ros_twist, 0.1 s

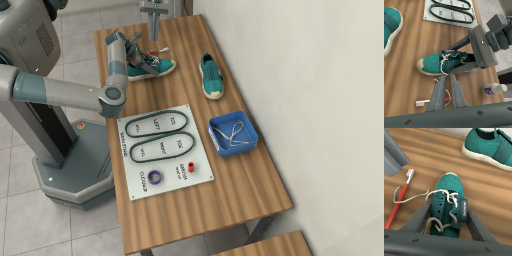R 463 293 34, 47 34 -81, 57 -82 -1, 79. L 440 389 134, 7 -58 -81, -78 -54 32, 14. Base. Camera 919 -734 1114, -13 55 -83, 97 25 1

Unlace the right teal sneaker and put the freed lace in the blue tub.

right_twist: {linear: {x: 0.000, y: 0.000, z: 0.000}, angular: {x: 0.00, y: 0.00, z: 0.00}}
right_gripper: {position: 0.070}
left_twist: {linear: {x: 0.070, y: -0.098, z: -0.006}, angular: {x: -0.09, y: -0.01, z: 0.01}}
left_gripper: {position: 0.014}
cmd_vel: {linear: {x: 0.000, y: 0.000}, angular: {z: 0.00}}
